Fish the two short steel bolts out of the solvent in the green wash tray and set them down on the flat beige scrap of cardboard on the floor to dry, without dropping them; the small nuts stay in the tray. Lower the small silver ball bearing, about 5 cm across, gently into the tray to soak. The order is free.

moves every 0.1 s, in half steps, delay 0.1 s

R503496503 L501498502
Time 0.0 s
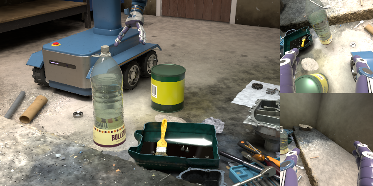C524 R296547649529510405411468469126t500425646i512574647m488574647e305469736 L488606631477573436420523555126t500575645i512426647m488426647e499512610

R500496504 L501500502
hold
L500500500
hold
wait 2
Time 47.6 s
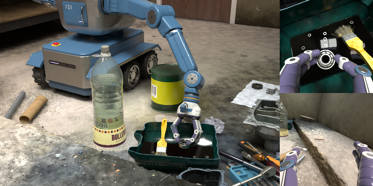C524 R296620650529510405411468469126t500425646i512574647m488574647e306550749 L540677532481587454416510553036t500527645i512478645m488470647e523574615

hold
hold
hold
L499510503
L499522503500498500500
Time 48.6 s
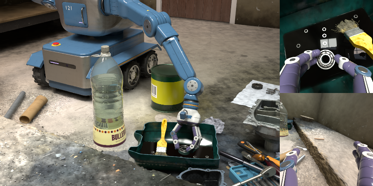C524 R296620650529510405411468469126t500425646i512574647m488574647e306551749 L540684532481587454415509552036t500527645i512478645m488470647e519581613

L499508503
L499502503
hold
hold
Lt500489497i500506498m500513497
Lt500496499i500502499m500504499
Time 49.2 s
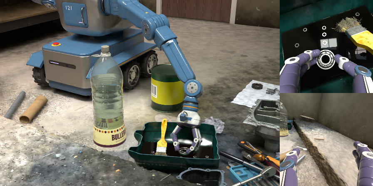C524 R296620650529510405411468469126t500425646i512574647m488574647e306551749 L540686532481587454415510552036t500527645i512478645m488470647e517584613

Lt500501500i500499500m500499500
Lt500503500i500497500m500497500
Lt500505500i500494500m500495500
Lt500511500i500486501m500490500
Li500487501m500493500
Lt500509500m500497500
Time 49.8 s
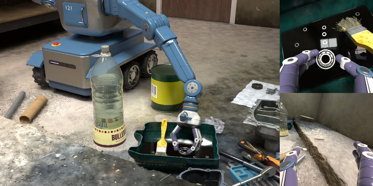C524 R296620650529510405411468469126t500425646i512574647m488574647e306551749 L540686532481587454415510552047t500533645i512472646m488465647e517584613

Lt500506500i500495500
hold
hold
Lt500501501
Lt500500501
hold
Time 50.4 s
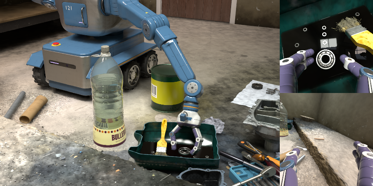C524 R296620650529510405411468469126t500425646i512574647m488574647e306551749 L540686532481587454415509552063t500542646i512462646m488462647e517584613

Lt500499500
Lt500499500
R499490503 L499492503t500498500
R499480503e500484472 L499482503e492494497
R501466504e499470470 L499466503t500498500e490482497
R501454504e500458472 L499454503e490470497
R501448504e499458481 L500448504e495460498
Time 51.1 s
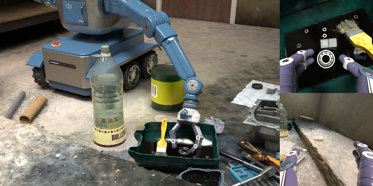C524 R296616649529510405411468469126t500425646i512574647m488574647e306547750 L540682532481587454415509552061t500540646i512462646m488462647e518580613

R501448504e499458481 L500446504e497458497
R500452506e499458477 L499450503e492466497
R500454506e498458473 L499454503e490468496
R500450504e500456472 L499452503e490468496
R501454504e499456470 L499454503e490468496
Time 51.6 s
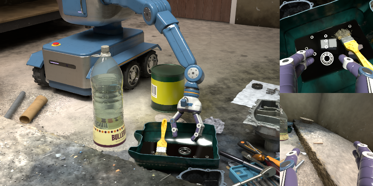C524 R296604650529510405411468469126t500425646i512574647m488574647e306536752 L540670532481587454415510552060t500539646i512462646m488462647e519567613

R501456504e497458467 L499456503e490472496
R502456506e498458468 L500456504e490472496
R500456506e498456468 L500456504e490472496
R500454504e498456468 L499452503e490470496
R501454504e500458468 L499454503e490472496
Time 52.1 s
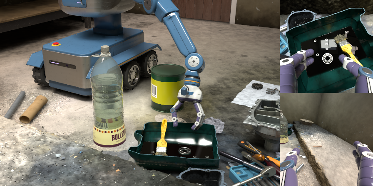C524 R296593650529510405411468469126t500425646i512574647m488574647e306525752 L540658532481587454415510552060t500539646i512462646m488462647e519556613

R502454506e498456468 L500454504e490472496
R500452506e498454468 L500454504e490470496
R500454506e498456464 L500454504e487472494
R502460506e498456458 L500460504e484478493
R501470504e498462451 L497470503e481490495
